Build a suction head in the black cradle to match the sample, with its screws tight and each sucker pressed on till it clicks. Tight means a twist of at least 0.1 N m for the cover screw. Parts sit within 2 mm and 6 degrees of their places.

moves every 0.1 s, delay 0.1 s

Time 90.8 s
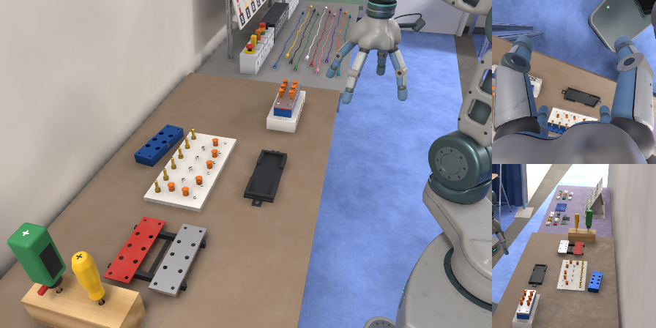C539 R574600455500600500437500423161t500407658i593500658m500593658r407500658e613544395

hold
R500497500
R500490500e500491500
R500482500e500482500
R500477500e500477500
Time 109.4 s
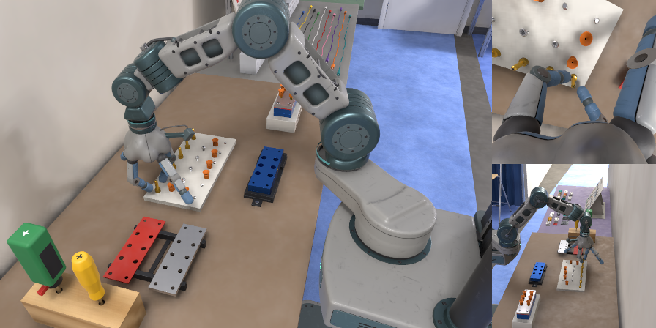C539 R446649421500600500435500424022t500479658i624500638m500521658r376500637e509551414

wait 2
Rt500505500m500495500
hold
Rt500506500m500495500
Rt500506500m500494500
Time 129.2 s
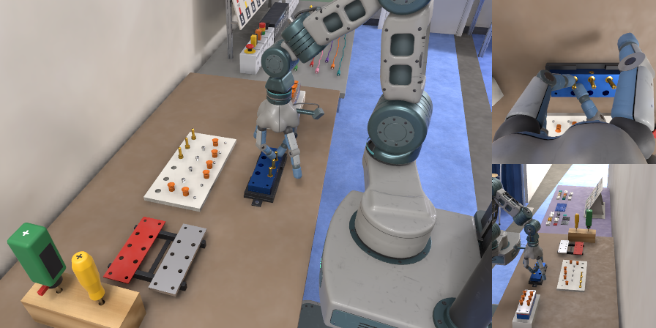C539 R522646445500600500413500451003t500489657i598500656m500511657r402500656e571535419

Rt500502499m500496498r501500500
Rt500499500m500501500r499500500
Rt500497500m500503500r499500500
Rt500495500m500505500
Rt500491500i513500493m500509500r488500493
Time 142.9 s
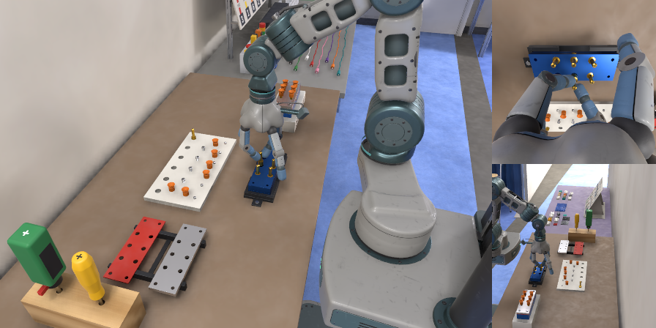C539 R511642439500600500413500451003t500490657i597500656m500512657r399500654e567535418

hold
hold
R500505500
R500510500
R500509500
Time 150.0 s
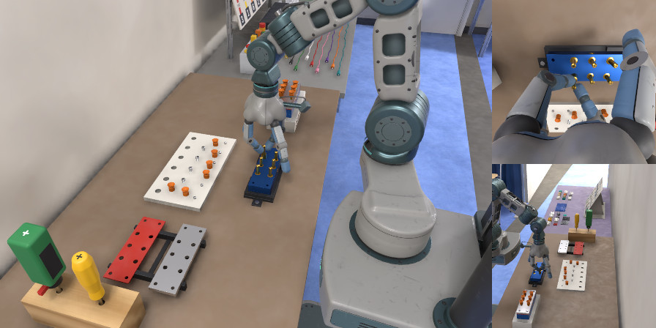C539 R514642447500600500413500451003t500489657i603500653m500511657r403500656e566536421

Ri496500502
hold
R500503500
R500509500
R500510500
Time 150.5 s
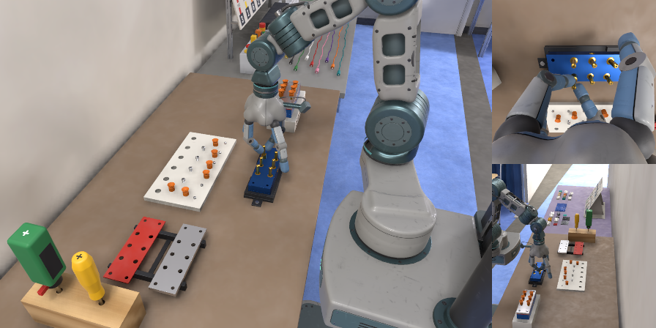C539 R514643447500600500413500451003t500489657i598500656m500511657r403500656e565536421

hold
R500501500
hold
hold
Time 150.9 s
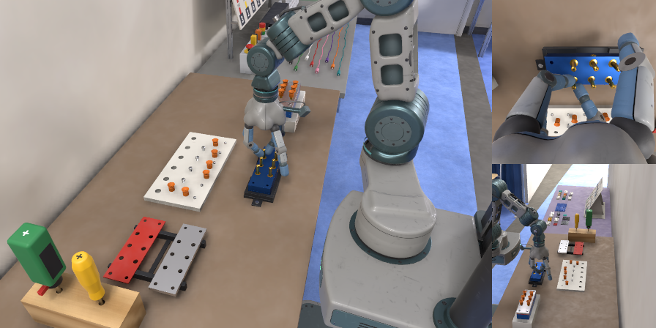C539 R514645447500600500413500451003t500489657i598500656m500511657r403500656e565536421

Rt500505498m500492496
Rt500501500m500501500
Rt500498500m500502500
Rt500496500m500504500
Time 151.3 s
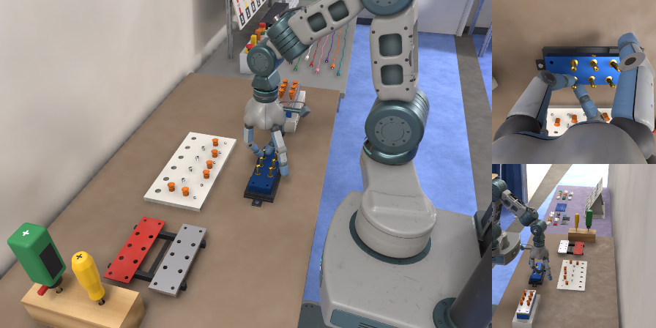C539 R514645447500600500413500451004t500489657i598500656m500512657r403500656e565536421

Rt500489499i508500496m500510499r492500496
Rt500477500i515500491m500522500r485500491
Rt500474500i515500491m500531500r485500491
Rt500475500i514500490r486500491
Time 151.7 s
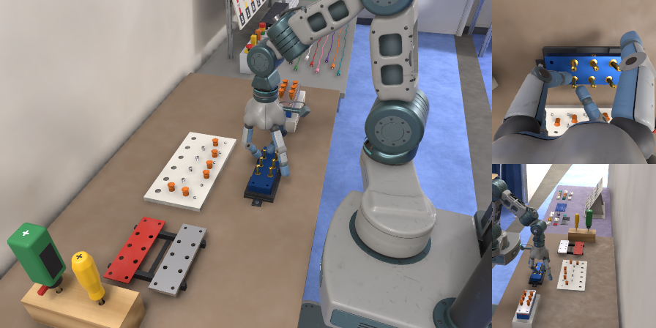C539 R514645447500600500413500451024t500478657i604500653m500521657r397500653e565536421

Ri512500491r488500491
Rt500493500i510500492r490500492
Rr492500493
Ri505500496r495500496
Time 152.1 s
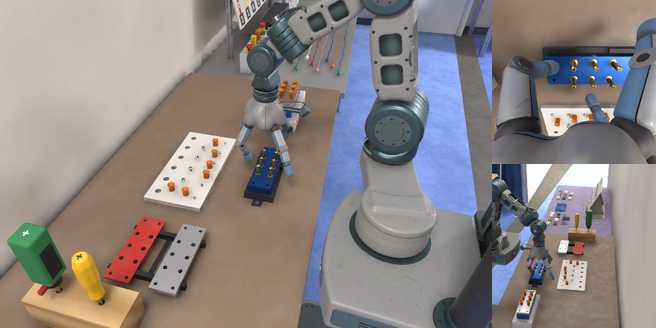C539 R514645447500600500413500451074t500454657i620500641m500546657r380500641e565536421

hold
hold
R499491499
R498477497500502500500
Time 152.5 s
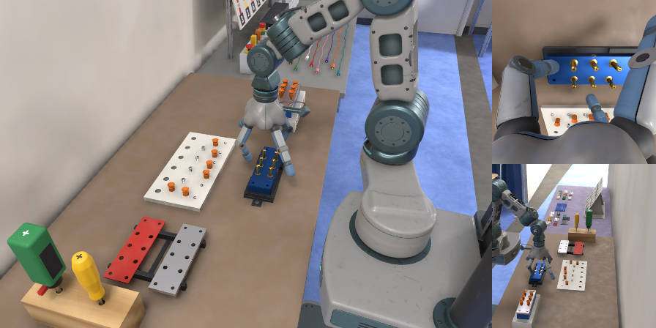C539 R514644447500600500413500451074t500454657i624500638m500547657r376500638e565536421

R489470489500505500500
R475474476500509499500
R463484465500512499500
R459493460500513500500
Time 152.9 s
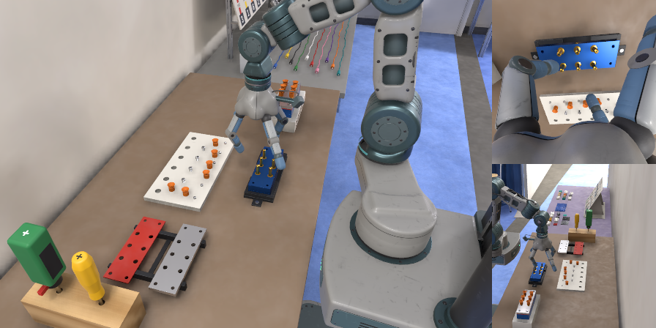C539 R504634438500600500407500462074t500454657i624500638m500547657r376500638e565535418

R459498460500512500500
R459500460499512500500
R458500459499512500500
R459500459500512501500e465507492
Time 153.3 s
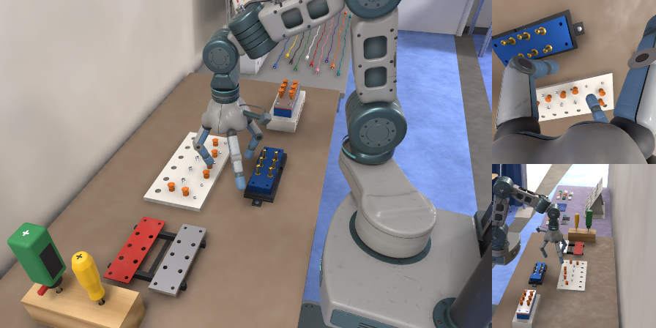C539 R489633423501600500402501478074t500454657i624500638m500547657r376500638e555535416

R459500460500512501500e466508491
R460500460500513501500
R458500460499513501500
R458501460499512501500
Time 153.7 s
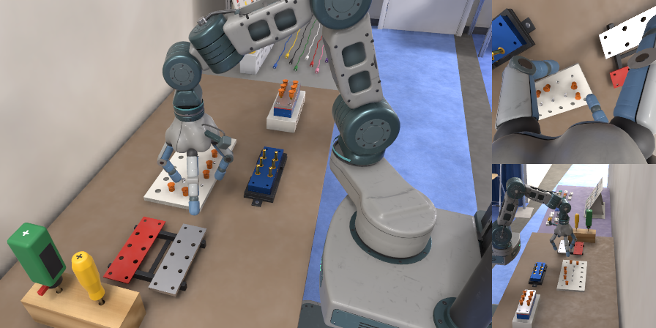C539 R472633406500600500400500496074t500454657i624500638m500547657r376500638e539538411

R459501460500512501500
R459500460500512501500
R461503461500512500500
R464508465500511501500
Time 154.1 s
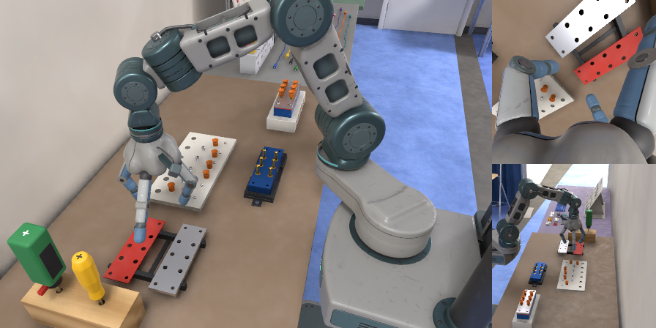C539 R453634387501600500401501517074t500454657i624500638m500547657r376500638e518543401

R472513473500509501500
R483517484500507501500
R493515493
hold
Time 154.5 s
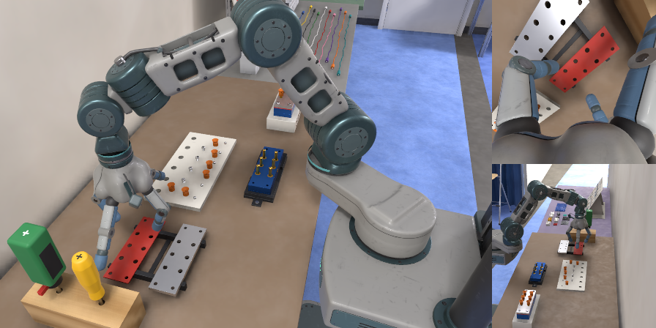C539 R445639379501600500404501527074t500454657i624500638m500547657r376500638e510547396

R500501500
hold
hold
R500500500
R500502500
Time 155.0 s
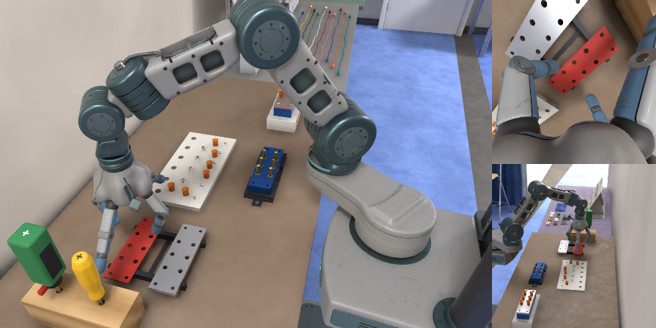C539 R444640379500600500404500527074t500454657i624500638m500547657r376500638e509548395

R500512500500501500500
R500523500
R500527500e493512500
R500525500
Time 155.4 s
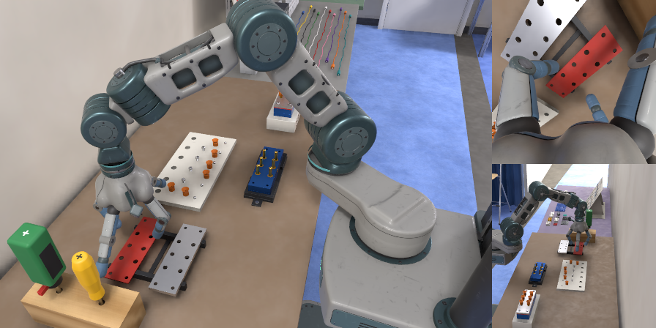C539 R444645379500600500404500528074t500454657i624500638m500547657r376500638e507549395

R500519501
R500513500
R500507499
hold
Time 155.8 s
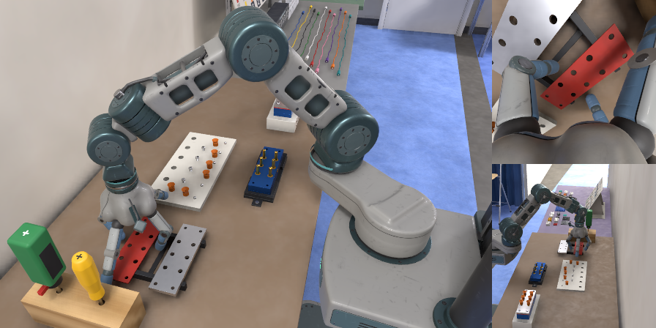C539 R444654379500600500404500528074t500454657i624500638m500547657r376500638e505553395

hold
R500499500
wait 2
Rt500504500m500495500
hold
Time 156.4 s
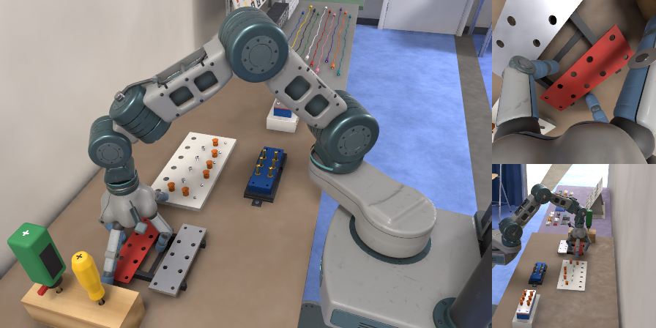C539 R444654379500600500404500528074t500454657i624500638m500547657r376500638e505553395

Rt500504500
Rt500504500m500495500
Rt500504500m500495500
Rt500504500
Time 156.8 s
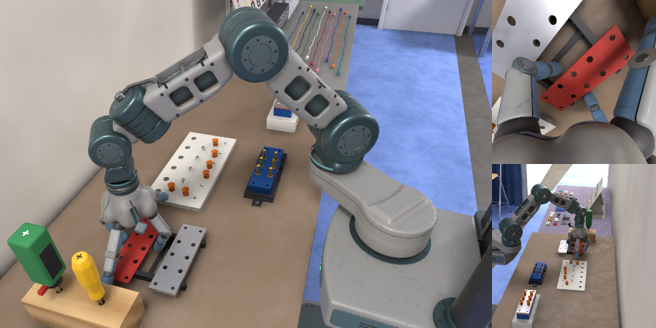C539 R444654379500600500404500528063t500459657i624500638m500541657r376500638e505553395

Rt500504500m500495500
Rt500504500m500495500
Rt500504500
Rt500499500m500499500
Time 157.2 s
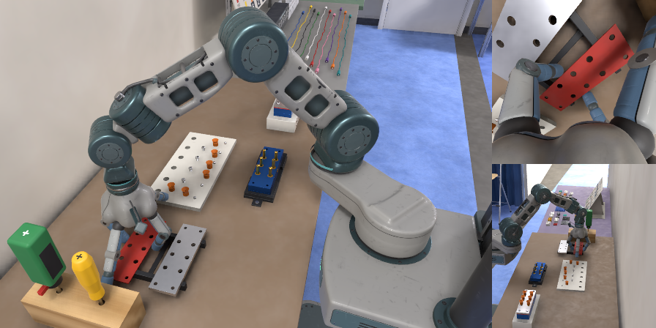C539 R444654379500600500404500528054t500463657i624500638m500536658r376500638e505553395

Rt500503499i499500501m500494498r501500501
Rt500507498i496500504m500488496r505500505
Rt500511496i493500506m500484494r507500506
R500497500t500510497i493500506
R500493500t500510497i493500506m500485495r507500505
R500489500i493500505r507500505
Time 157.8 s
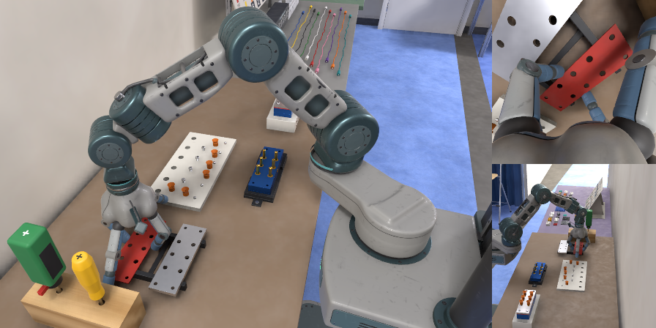C539 R444653379500600500404500528051t500465657i618500644m500535657r383500644e505553395

R500487500i493500505r507500505
R500490500i493500505r507500505
Ri493500505r507500505
Ri493500504r507500504
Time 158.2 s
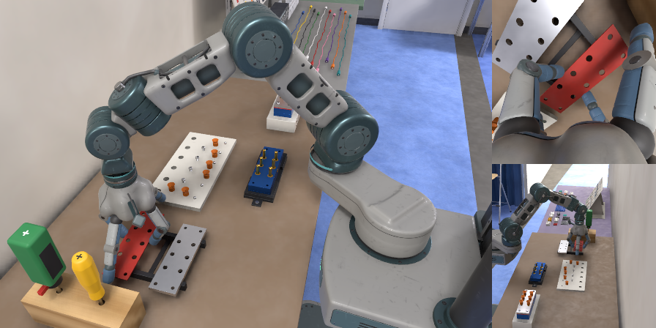C539 R444649379500600500404500528051t500465657i610500649m500535657r391500650e506551395

Ri497500502r505500503
hold
R503493503i498500501r504500502
R508482508i499500500
